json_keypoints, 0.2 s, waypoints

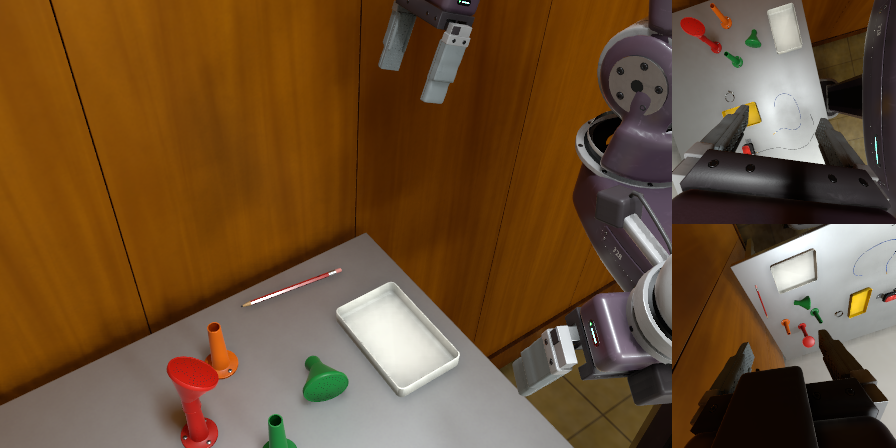R 219 -417 387, 35 13 -93, -5 99 12, 94. L 283 17 373, 2 -35 -94, -96 25 -11, 94. Camera 604 242 872, -28 -66 -70, -92 39 0
{"right": {"points": [177.4, -432.6, 498.4, 221.9, -473.5, 380.0, 216.0, -360.5, 393.7]}, "left": {"points": [280.2, 58.3, 486.0, 227.9, 31.1, 367.0, 337.6, 2.7, 379.9]}}

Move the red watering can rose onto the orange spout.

{"right": {"points": [230.5, -392.9, 463.3, 282.7, -450.3, 356.2, 234.1, -352.3, 337.5]}, "left": {"points": [280.3, 58.3, 486.3, 228.0, 31.0, 367.2, 337.6, 2.6, 380.2]}}
